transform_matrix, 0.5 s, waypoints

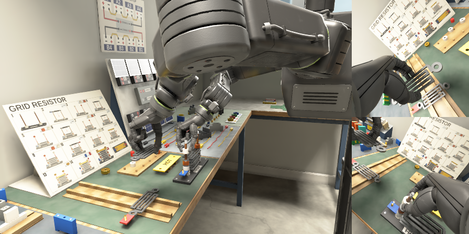R 402 44 102, -6 35 -94, 99 16 0, 7, tips 13 25 105, 13 52 105, 6 38 53, -9 35 47, -18 35 43. L 443 221 158, 0 2 -100, -100 2 0, 34, tips 12 -14 104, 20 -61 105, 5 -62 105, -9 -35 47, -17 -32 46. Base. Camera 133 766 378, 38 -90 -22, -92 -38 -2
right matrix: -0.153 0.987 -0.057 0.402 0.924 0.163 0.345 0.044 0.350 0.000 -0.937 0.102; gripper: 0.007; thumb: 0.013 0.025 0.105; index: 0.013 0.052 0.105; middle: 0.006 0.038 0.053; ring: -0.009 0.035 0.047; little: -0.018 0.035 0.043
left matrix: -0.016 -1.000 0.005 0.443 -1.000 0.016 0.017 0.221 -0.017 -0.004 -1.000 0.158; gripper: 0.034; thumb: 0.012 -0.014 0.104; index: 0.020 -0.061 0.105; middle: 0.005 -0.062 0.105; ring: -0.009 -0.035 0.047; little: -0.017 -0.032 0.046
base: 0.000 0.000 0.000

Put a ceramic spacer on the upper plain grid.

right matrix: -0.153 0.987 -0.055 0.402 0.924 0.163 0.345 0.044 0.349 0.002 -0.937 0.079; gripper: 0.000; thumb: 0.014 0.039 0.101; index: 0.015 0.039 0.101; little: -0.018 0.034 0.043
left matrix: -0.016 -1.000 0.005 0.443 -1.000 0.016 0.018 0.222 -0.018 -0.004 -1.000 0.158; gripper: 0.020; thumb: 0.014 -0.039 0.098; index: 0.019 -0.049 0.102; middle: 0.005 -0.050 0.101; little: -0.017 -0.033 0.046
